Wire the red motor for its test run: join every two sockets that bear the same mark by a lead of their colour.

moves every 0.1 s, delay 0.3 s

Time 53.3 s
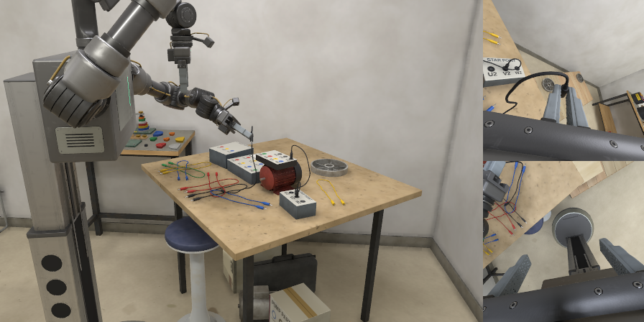C520 R458549551500600500511500401110e466471488 L512597584577540451474449418010e428578676

L533519506505479501500
L532518507506479502500
L530518507506479503500
L529517507506479503500
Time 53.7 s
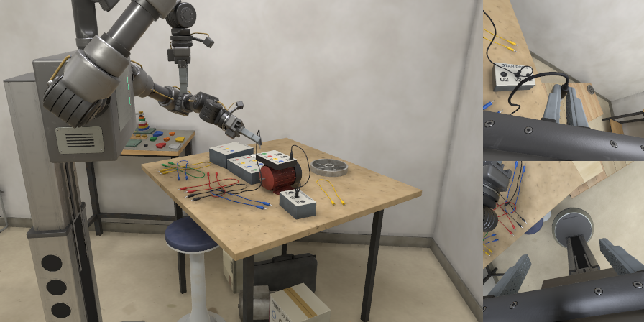C520 R458549551500600500511500401110e466471488 L521602586584543468491453412010e434583670

L529518507506479503500
L528518507506479504500
L527517507506480504500
L526518507506480505500
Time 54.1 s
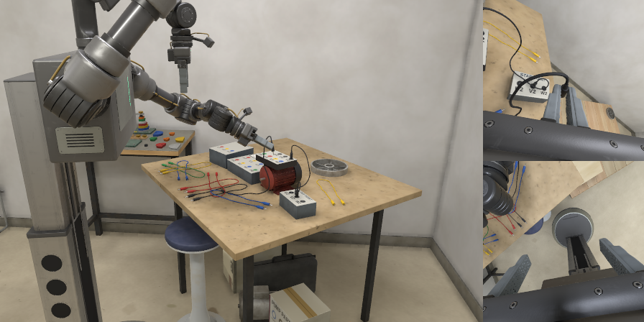C520 R458549551500600500511500401110e466471488 L533609589588548496518460410010e444590659

L525518508507480505500
L522519507507480506500
L521519508508481506500
L520522507508481508500
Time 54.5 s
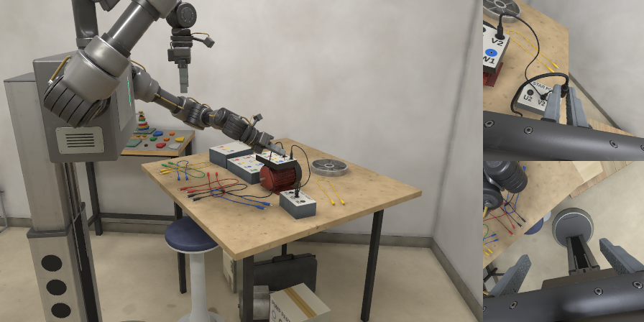C520 R458549551500600500511500401110e466471488 L544616592582552523543469416010e455592646

L520525507508482508500
L519528505507483509500
L518531505507484509500
L515530504506486509500
